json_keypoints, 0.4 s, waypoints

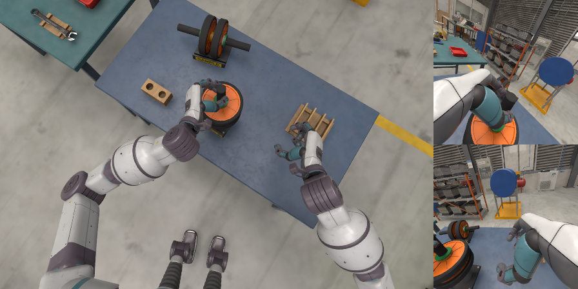R 631 -217 307, 29 54 -79, 88 -47 0, 41, tips 22 16 146, 22 100 148, 8 55 93. L 733 29 316, 53 -60 -60, -76 -65 -3, 26, tips 23 -35 153, 30 -81 155, 6 -82 154. Camera 408 -39 1154, 18 5 -98, 21 -98 -1
{"right": {"points": [596.6, -281.5, 402.3, 604.1, -202.5, 307.3, 658.0, -231.1, 307.4], "thumb": [22.0, 16.1, 146.2], "index": [21.9, 100.3, 148.1], "middle": [8.5, 54.6, 93.0]}, "left": {"points": [669.8, 101.1, 387.4, 716.0, 14.1, 315.2, 750.8, 43.5, 316.4], "thumb": [22.9, -35.5, 152.8], "index": [29.7, -81.3, 154.6], "middle": [5.6, -81.6, 154.3]}}

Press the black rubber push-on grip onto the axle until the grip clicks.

{"right": {"points": [596.2, -281.6, 401.4, 603.6, -202.6, 306.3, 657.6, -231.1, 306.4], "thumb": [22.1, 16.0, 146.2], "middle": [8.5, 54.8, 92.6]}, "left": {"points": [668.6, 101.9, 387.3, 712.6, 12.9, 315.1, 752.0, 46.2, 316.5], "thumb": [23.6, -31.9, 153.1], "index": [29.6, -85.6, 154.6], "middle": [5.8, -85.9, 154.5]}}
